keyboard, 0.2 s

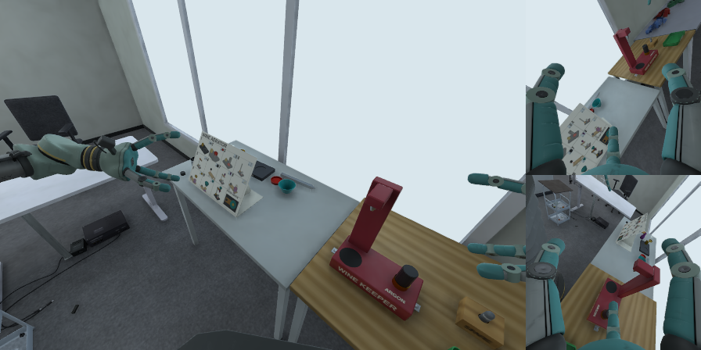R 343 261 202, -75 42 51, 59 5 81, 142, tips 0 -82 147, 71 41 147, -71 41 147. L -235 296 433, 96 24 14, 14 2 -99, 142, tips 0 82 147, 71 -41 147, -71 -41 147. Base. Head 9 37. Camera 699, 0 60 80, 100 0 0

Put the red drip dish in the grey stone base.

L> a1 B 12 53 -5.7
